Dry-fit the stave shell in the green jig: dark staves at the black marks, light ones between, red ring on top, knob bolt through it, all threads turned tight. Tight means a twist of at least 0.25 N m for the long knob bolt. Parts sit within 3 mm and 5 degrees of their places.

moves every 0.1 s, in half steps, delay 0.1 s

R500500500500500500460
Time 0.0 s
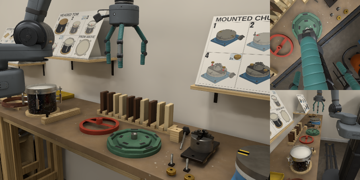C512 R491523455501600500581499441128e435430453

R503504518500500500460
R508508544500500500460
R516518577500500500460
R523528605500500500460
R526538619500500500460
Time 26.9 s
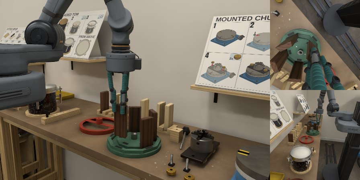C512 R488562450500600501442501419027e459436450

hold
hold
R500500500500500500500
R500502500
R501516502
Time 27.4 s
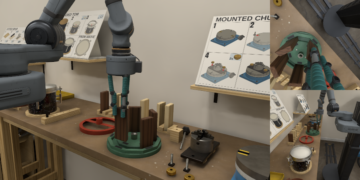C512 R489563448500600500441500419027e462437449

R500528504500502500500e517520504
R500530504e515522505
R497526503
R498522501
R499520498502500499514
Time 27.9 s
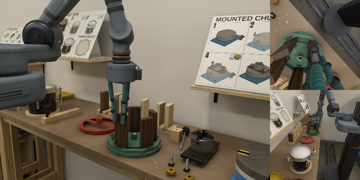C512 R489570449500600500440500420027e466442450

R500512500
R500504500
hold
hold
hold
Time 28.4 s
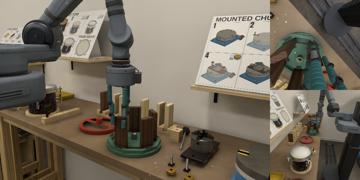C512 R489572449500600501440501420042e468444449

R500474500
R499448503
R494438519498502501500
R489442538498508501500
R482462571498520501500
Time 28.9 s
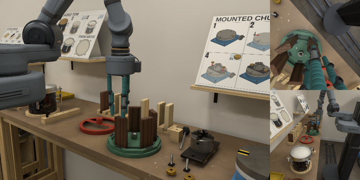C512 R488562452501600500439501421042e460438451

R474484600499532503500
R469494615497542503500
R469496616497546503500
R469498616499550503500
R469500616499554503500
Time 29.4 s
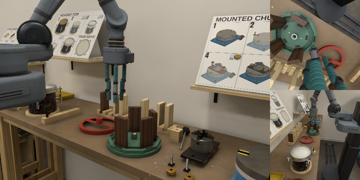C512 R481558480498600498416497446042e449437467

R468502619499556503500
R467504617501556504500
R467504617501558504500
R470504618501558504500
R470506618503556503500
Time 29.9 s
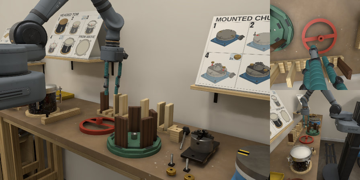C512 R472558512494600498400494497042e444443485

R470508618503554501500
R470508618503552501500
R471508616503548503500
R475508608505542502500
R477508598504536500500
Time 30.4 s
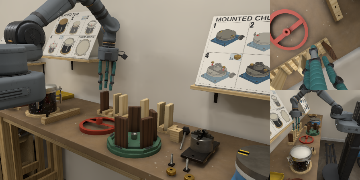C512 R463560544491600503411491544042e440454501

R482506575504526500500
R488504552504516500500
R497502527
R503500507502502499500
hold
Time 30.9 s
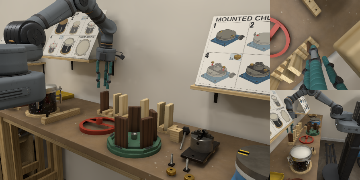C512 R459561559492599506420490559042e438462510

hold
R503524503
R506546504
R504550505
R501542502500500500477
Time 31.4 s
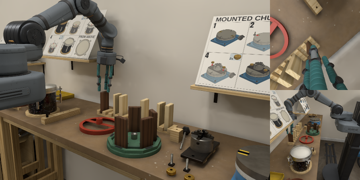C512 R460568560492599506420490559042e439465511

R498528501
R498512501502500499500
hold
hold
R498502501
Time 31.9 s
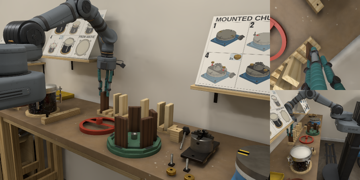C512 R460573560492599506420490559030e440468513

hold
hold
hold
R501478497
R510458492
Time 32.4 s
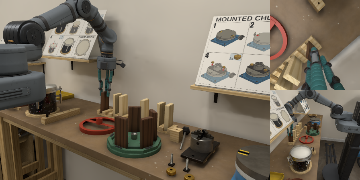C512 R460572559493600505420492559028e439468513

R511450489
R504454483
R494462466
R485468444
R489470414498496501500
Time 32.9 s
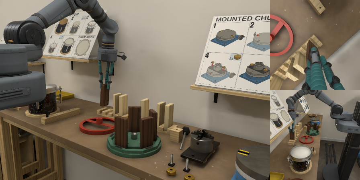C512 R461561553492599507420489559028e439459507

R501472390497492499500
R517482380495488498500
R528490376495486498500
R535496378494484496500
R539498378494484496500
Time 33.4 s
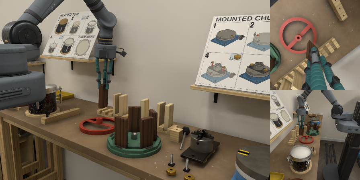C512 R464555523494600506414492551028e436445490

R540500380494484496500
R543500381494484496500
R543504381494484496500
R542508384496486495500
R536514392497488497500
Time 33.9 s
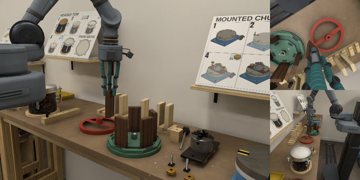C512 R475556491498600502407497538027e441438475

R531520407497490497500
R523528436497494499500
R514530465497496499500
R507518485
hold
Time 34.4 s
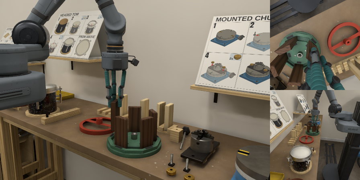C512 R481562472499600500405499532027e450439465

R500500500
hold
R502502499
R503514501
R503528501
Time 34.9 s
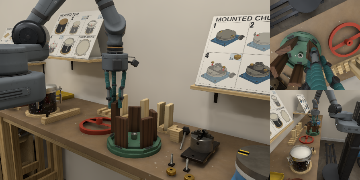C512 R482563472500600500405500531028e451440465

R503532501
R503526501500500500500e510520505
R500522500
R499520498500500500514
R500512500
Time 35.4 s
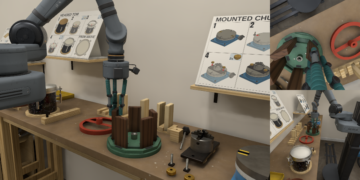C512 R482571472500600500405500532027e455445466

hold
R500500500
hold
hold
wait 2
R501472502
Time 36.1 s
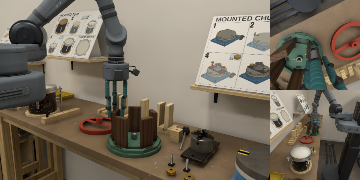C512 R482572472499600500405499532042e456446467

R500444506
R500438528500502500500
R502448557500506500500
R505468592498510501500
R506488617498514501500
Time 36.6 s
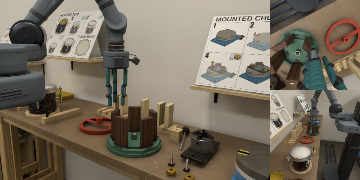C512 R482560478500600500406500534042e448440468

R507500630500518500500
R505502633502520499500
R505504631502520499500
R505508631502520499500
R507512626502518499500
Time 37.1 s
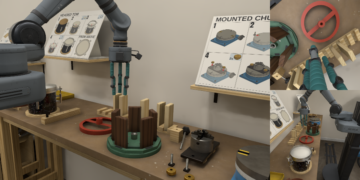C512 R484558512499600499413500549042e448447487

R506514613504516499500
R505514588504510499500
R504512561504506499500
R503508531
R502502510
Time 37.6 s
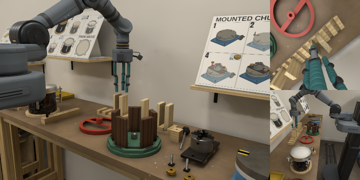C512 R485562539500600499419500559042e450460502

hold
hold
R504522500
R509544501
R506552500
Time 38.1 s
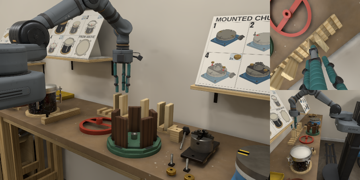C512 R485564540500600500419500559042e451461502

R502544499500500500476
R500528500
R500512500
hold
hold
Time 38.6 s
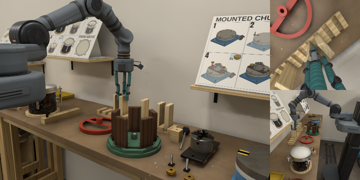C512 R486573541500600500419500559030e453467504

hold
hold
hold
R500474500
R500448500
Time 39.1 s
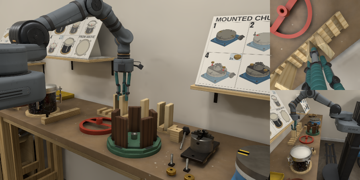C512 R486573540500600500419500559028e453467504

R500436494
R499440481
R502450448500506500500
R501464412500514500500
R499478389498520501500
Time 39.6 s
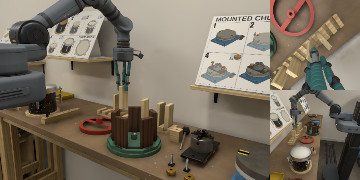C512 R486559535501600501420500561027e450456498

R497490379496522501500
R498500377497524503500
R499508379498524501500
R499516389498522501500
R498522405496516501500
